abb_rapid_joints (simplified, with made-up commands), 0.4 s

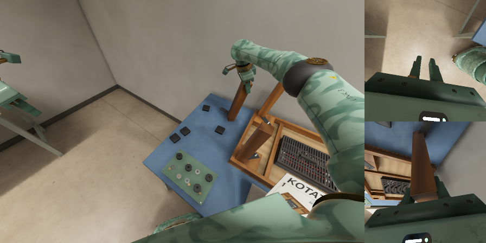R joints 96 35 -98 38 108 -113 -32, 603 -501 252, -13 -42 -90, 95 -30 0, 44. L joints 102 59 -81 91 120 -113 24, 555 382 358, 21 5 -98, -67 -72 -18, 21. Torso joints 308. Base. Head -15 50. Camera 152 -20 639, 62 -17 -77, -26 -97 0
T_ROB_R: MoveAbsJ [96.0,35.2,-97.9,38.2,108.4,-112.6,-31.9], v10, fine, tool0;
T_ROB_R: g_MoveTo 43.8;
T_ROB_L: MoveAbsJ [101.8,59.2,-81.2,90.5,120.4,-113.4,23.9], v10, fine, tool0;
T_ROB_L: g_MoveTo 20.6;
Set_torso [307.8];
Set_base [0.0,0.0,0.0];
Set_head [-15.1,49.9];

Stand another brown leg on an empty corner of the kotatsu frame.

T_ROB_R: MoveAbsJ [101.5,35.7,-96.2,38.9,112.4,-122.2,-29.2], v150, fine, tool0;
T_ROB_R: g_MoveTo 33.4;
T_ROB_L: MoveAbsJ [101.8,59.3,-81.2,90.6,120.4,-113.3,23.9], v10, fine, tool0;
